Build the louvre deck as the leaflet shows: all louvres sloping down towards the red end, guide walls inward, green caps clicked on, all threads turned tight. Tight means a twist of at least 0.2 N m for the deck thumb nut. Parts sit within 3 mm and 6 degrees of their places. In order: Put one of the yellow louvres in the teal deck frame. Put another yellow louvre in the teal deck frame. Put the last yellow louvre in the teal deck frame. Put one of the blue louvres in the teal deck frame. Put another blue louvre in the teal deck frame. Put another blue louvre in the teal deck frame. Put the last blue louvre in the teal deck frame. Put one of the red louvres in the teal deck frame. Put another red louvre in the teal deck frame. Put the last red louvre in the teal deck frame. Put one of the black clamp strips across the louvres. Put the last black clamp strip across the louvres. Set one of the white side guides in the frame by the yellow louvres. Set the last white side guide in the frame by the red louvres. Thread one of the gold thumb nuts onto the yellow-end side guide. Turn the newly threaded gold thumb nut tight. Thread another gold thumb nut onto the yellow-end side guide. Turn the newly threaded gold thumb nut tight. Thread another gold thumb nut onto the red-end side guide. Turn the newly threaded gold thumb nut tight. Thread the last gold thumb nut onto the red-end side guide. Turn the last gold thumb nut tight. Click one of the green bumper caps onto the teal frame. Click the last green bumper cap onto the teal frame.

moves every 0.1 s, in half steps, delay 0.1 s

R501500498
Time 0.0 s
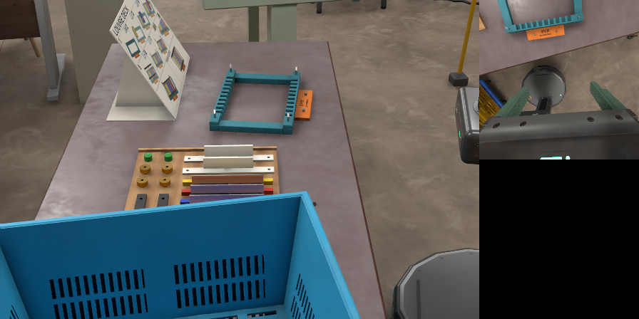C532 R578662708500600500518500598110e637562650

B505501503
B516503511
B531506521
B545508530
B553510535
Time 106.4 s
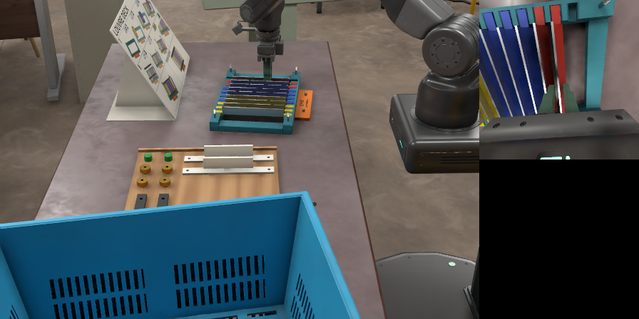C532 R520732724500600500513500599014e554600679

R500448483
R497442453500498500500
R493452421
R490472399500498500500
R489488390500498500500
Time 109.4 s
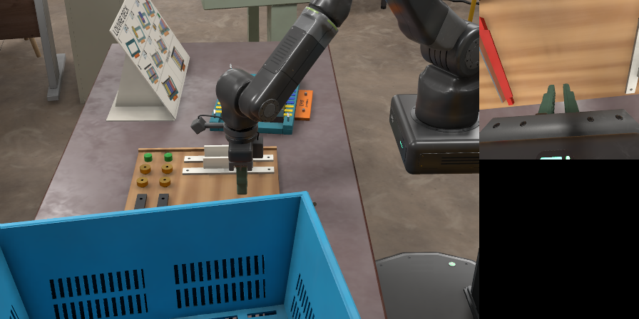C532 R501721563500600501503499600014e559592583

R489500393
R491504404500498500500
R493510418500498500500
R494518436
R495526452
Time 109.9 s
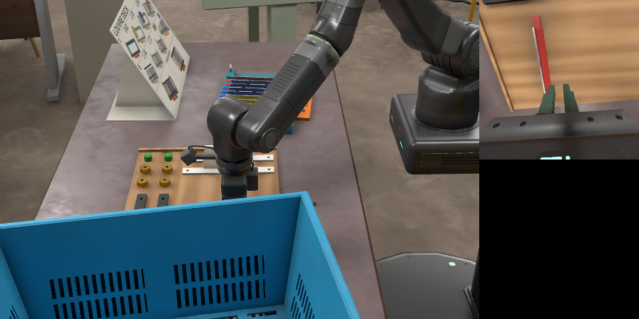C532 R498722536500600501501499600014e559602570

R497530470
R501530486
R501520496
R500506500499498502500
hold
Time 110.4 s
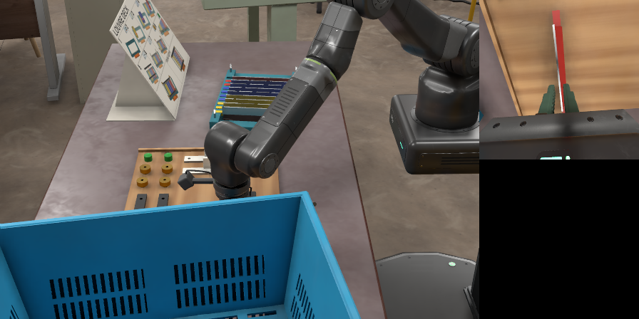C532 R498729528500600501501499600014e558610564

hold
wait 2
R503498502
R504496505
hold
hold
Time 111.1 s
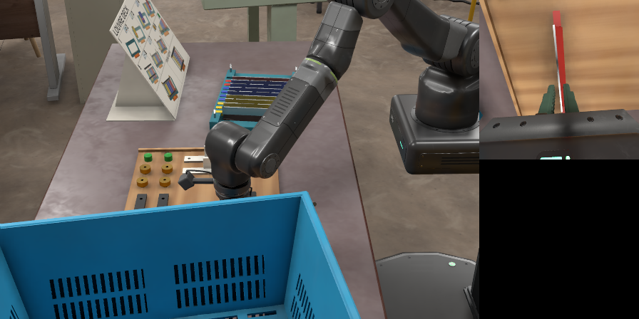C532 R498729529500600500500500600014e558609565

hold
R502512501
R502524501
R502526501
R502520501
R502512501
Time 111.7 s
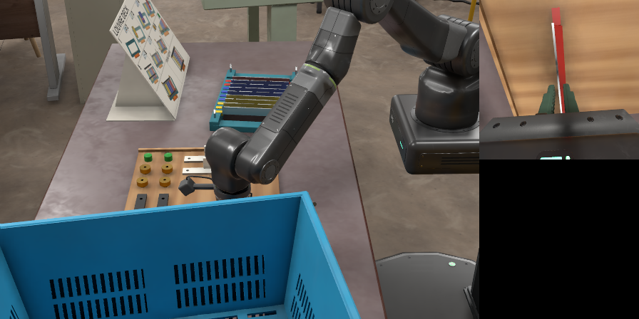C532 R498733529500600500500500600014e557612564

hold
hold
R500496503500500500486
hold
R502498501
hold
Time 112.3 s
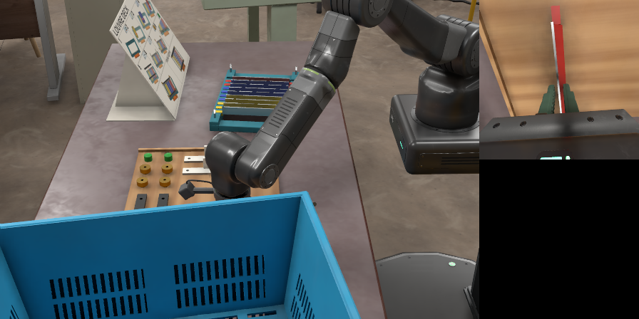C532 R497735529500600500500500600014e556613563

hold
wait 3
R502472501
R502446504
R503422517
R505420534500502500500
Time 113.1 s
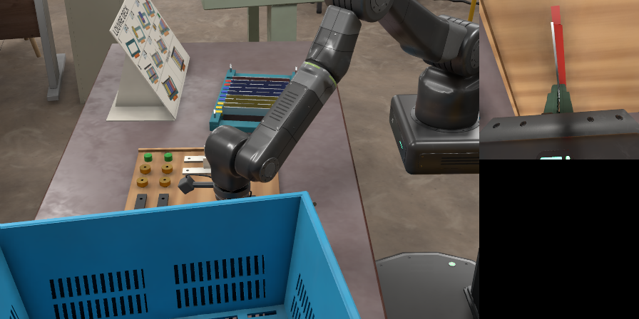C532 R497730529500600500500500600002e558609565

R508432560
R511454587500502500500
R512476605500502500500
R513490611
R515498612502502501500
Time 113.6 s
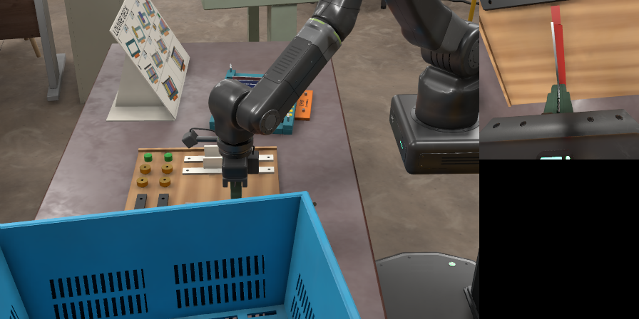C532 R499715546500600500502500600002e561594577

R515498612
R515498612500502500500
R515498612500504500500
R515498612
R515498612502502501500
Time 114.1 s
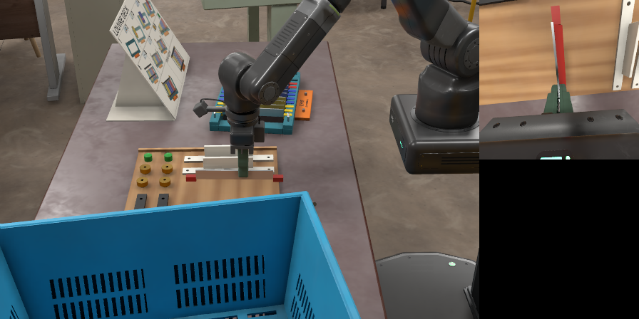C532 R503715576499600500504500600002e561586592

R513498614
R513498614502502501500
R515498612
R513498611499502502500
R513498611
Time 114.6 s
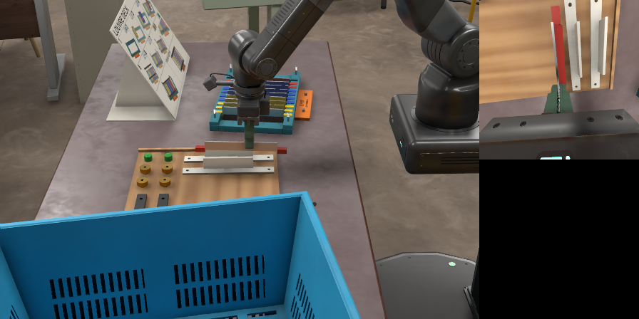C532 R506715606499600500505500600002e561581607

R513498611502502501500
R515498612
R515498612502504501500
R515498612
R513498611
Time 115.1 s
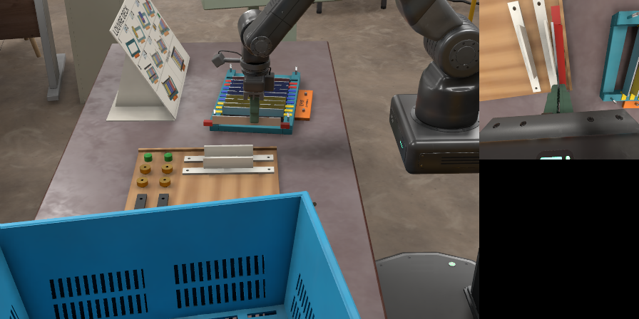C532 R509715635498600500508501600002e560579623

R514498609502502501500
R514498609
R513498611502502501500
R513500611
R513498611502502501500
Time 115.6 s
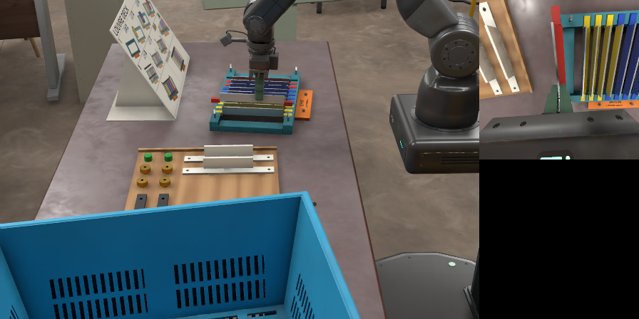C532 R513715665497600500509501600002e560579640

R516498611
R514498609502502501500
R513500611502504501500
R513498611
R514498609
